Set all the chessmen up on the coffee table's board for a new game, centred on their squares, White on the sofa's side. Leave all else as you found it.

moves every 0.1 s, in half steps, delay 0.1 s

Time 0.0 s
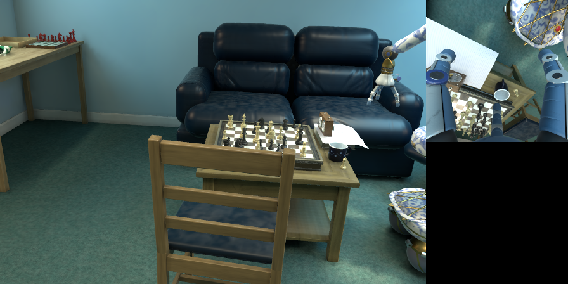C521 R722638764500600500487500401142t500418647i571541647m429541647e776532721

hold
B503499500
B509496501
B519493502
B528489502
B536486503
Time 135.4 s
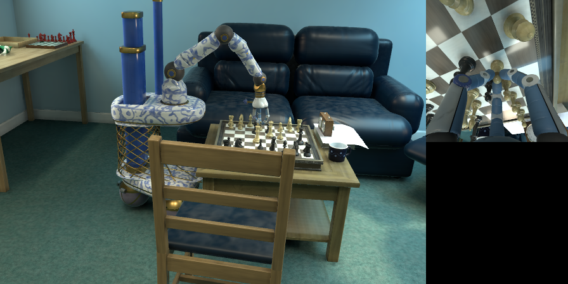C521 R572684802509600496586495551011t500487647i512507647m488507647e514562788

Rt500497500i502501500m498501500
Rt500493500i505503500m495503500
Rt500493500i505503500
Rt500496500
R500496500m498501500
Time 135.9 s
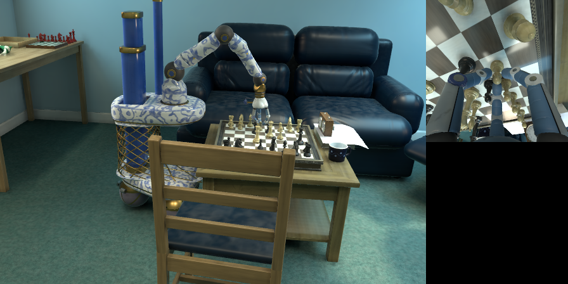C521 R572684802509599496586495551022t500480647i516509646m484510647e514562788

R498482499t500499500i502501500m498501500
R499464497
R495440490501496503500t500499500
R489424479502492505500
R473436456503486510500
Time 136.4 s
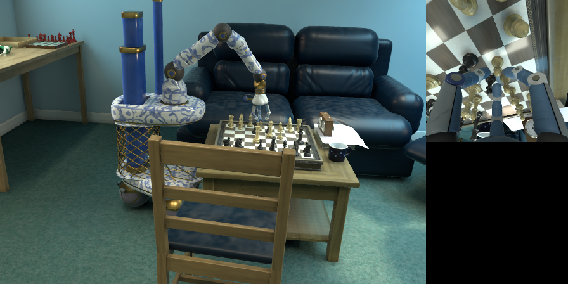C521 R572677801509600496585495552028t500478647i519511647m481511647e510558787

R462464440504478512500
R467494443504480512500e481498446
R478514462504486508500
R488516481
hold
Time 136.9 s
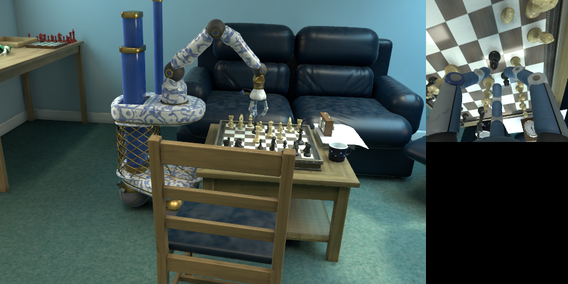C521 R564670789501600500577500564028t500478647i519511647m481511647e503554775

hold
hold
R500522500
R499542502
R501550503
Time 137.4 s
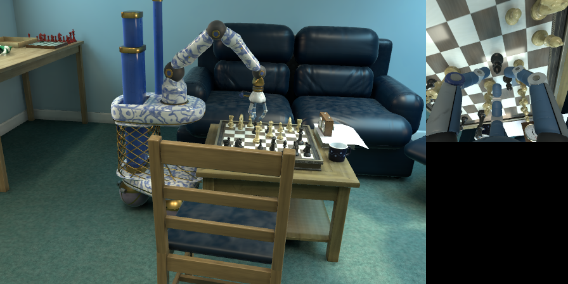C521 R564674788500600500577500564028t500478647i519511647m481511647e504555775

R501540503t500503500i498499500m502499500
R500526500500500500500t500505500i496498500m504497500
R498514499t500505500i496498500
Rt500505500i496498500m505497500
Rt500505500i496498500m505498500
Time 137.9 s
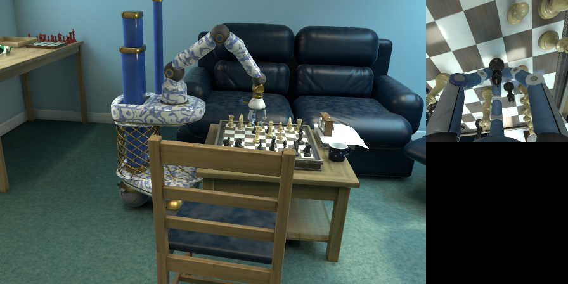C521 R564682789500600500577500564020t500483647i516509647m484509647e509560775

Rt500505500i496498500m505498500
Rt500505500i496497500m505497500
Rt500500499i498499500m501499500
Rt500504498i495497497m505497497
Rt500507496i491495495m509495494
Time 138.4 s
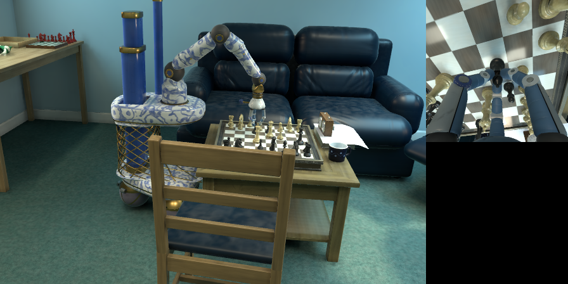C521 R564681789500600500577500564013t500486647i513507647m488507648e509560775

Rt500509496i490495494m510494494
R500496500i491495495
R501480498
R501456496t500507497
R499428491
